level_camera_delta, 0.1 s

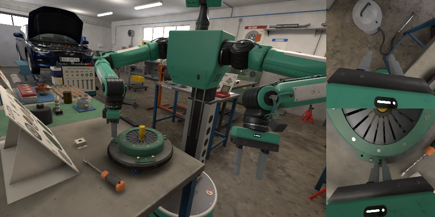R -184 355 636, 0 100 0, 18 0 -98, 9. L 264 293 366, -8 94 -33, -97 1 26, 46. Base. Camera 445, 3 33 94, 100 -9 0

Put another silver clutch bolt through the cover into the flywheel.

R501502500500500500491 L500500500 B500500500
